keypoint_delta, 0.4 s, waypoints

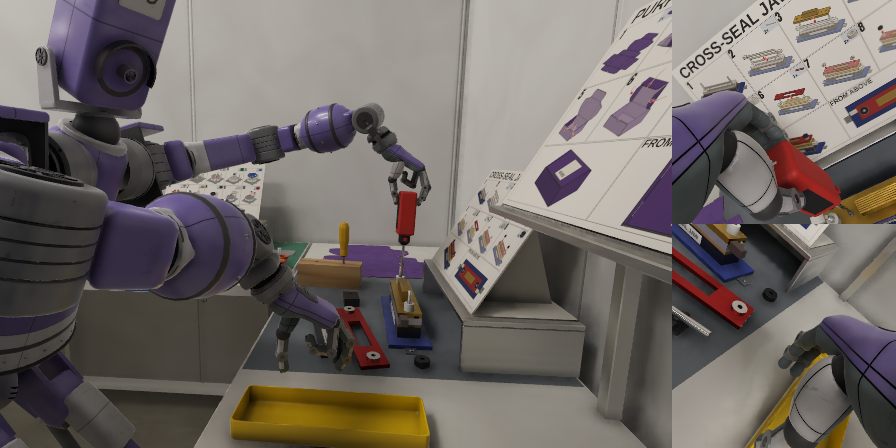R -31 313 586, -1 100 4, 98 0 21, 70, tips 15 4 124, 24 89 125, 6 89 126, -10 40 66. L 179 94 992, -1 100 0, -100 -1 -1, 36, tips 15 -22 124, 24 -72 125, 7 -73 125, -10 -43 56. Base. Camera 382, 0 16 99, 100 -2 0

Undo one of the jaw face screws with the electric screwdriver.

R500500500495500499504500501t500500500i500500500m500500500r500500500 L499508501518501501488500501t504462485i498521494m499519493r500500500 B500500500
